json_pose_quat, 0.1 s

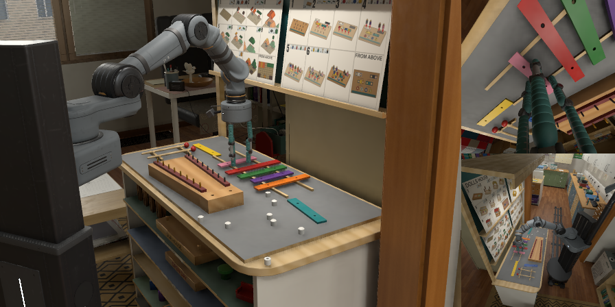R 646 -164 33, 0 0 -100, -55 -83 0, 52. Base. Camera -839 -883 586, 85 43 -31, 44 -90 -4
{"arm": {"position": [0.646, -0.164, 0.033], "rotation": [0.000, -0.957, 0.290, 0.000], "gripper": 0.052}, "base": [0.000, 0.000, 0.000]}

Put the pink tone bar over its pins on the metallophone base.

{"arm": {"rotation": [0.000, -0.956, 0.294, 0.000], "gripper": 0.033}}
